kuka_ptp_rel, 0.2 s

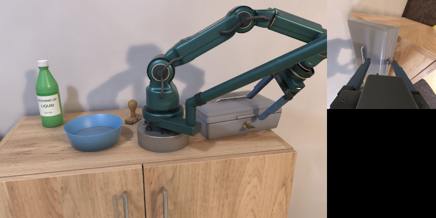R joints 58 52 58 24 101 -30, 189 -194 86, 9 63 -77, -47 -66 -59, 64. Camera -577 -439 360, 75 57 -34, 60 -80 -3

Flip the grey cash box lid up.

PTP_REL {A1 -0.95, A2 -1.10, A3 3.52, A4 0.37, A5 -2.56, A6 -0.22}
GRIP(64.3)
